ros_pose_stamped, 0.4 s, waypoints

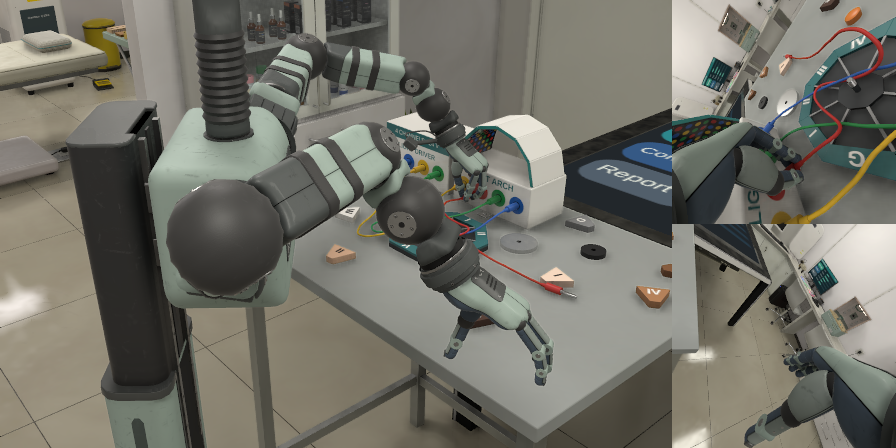R 376 -302 201, 0 0 -100, 95 -30 0, 81, tips 13 -10 103, 18 89 104, 3 90 105, -11 90 102. L 462 463 51, 5 10 -99, -75 66 3, 6, tips 12 -25 105, 23 -40 105, 7 -47 106, -8 -36 47. Base. Camera 223 -993 718, -2 89 -45, 100 1 -3
right_pose: {position: {x: 0.3765, y: -0.3023, z: 0.2011}, orientation: {x: 0.805, y: 0.593, z: -0.002, w: 0.000}}
right_gripper: {position: 0.0806}
right_thumb: {thumb_x: 0.0125, thumb_y: -0.0104, thumb_z: 0.1033}
right_index: {index_x: 0.0177, index_y: 0.0890, index_z: 0.1043}
right_middle: {middle_x: 0.0033, middle_y: 0.0896, middle_z: 0.1053}
right_ring: {ring_x: -0.0105, ring_y: 0.0899, ring_z: 0.1022}
left_pose: {position: {x: 0.4625, y: 0.4627, z: 0.0507}, orientation: {x: -0.411, y: 0.910, z: 0.037, w: 0.044}}
left_gripper: {position: 0.0061}
left_thumb: {thumb_x: 0.0118, thumb_y: -0.0250, thumb_z: 0.1051}
left_index: {index_x: 0.0225, index_y: -0.0403, index_z: 0.1050}
left_middle: {middle_x: 0.0072, middle_y: -0.0471, middle_z: 0.1055}
left_ring: {ring_x: -0.0085, ring_y: -0.0359, ring_z: 0.0470}
base: {forward: 0.0000, left: 0.0000, turn_left: 0.000}

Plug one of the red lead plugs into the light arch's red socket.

right_pose: {position: {x: 0.3767, y: -0.3024, z: 0.2009}, orientation: {x: 0.805, y: 0.593, z: -0.002, w: 0.000}}
left_pose: {position: {x: 0.4714, y: 0.4721, z: 0.0508}, orientation: {x: -0.399, y: 0.912, z: 0.043, w: 0.082}}
left_gripper: {position: 0.0000}
left_thumb: {thumb_x: 0.0151, thumb_y: -0.0531, thumb_z: 0.0942}
left_index: {index_x: 0.0165, index_y: -0.0303, index_z: 0.1007}
left_middle: {middle_x: 0.0047, middle_y: -0.0348, middle_z: 0.0996}
left_ring: {ring_x: -0.0085, ring_y: -0.0358, ring_z: 0.0472}
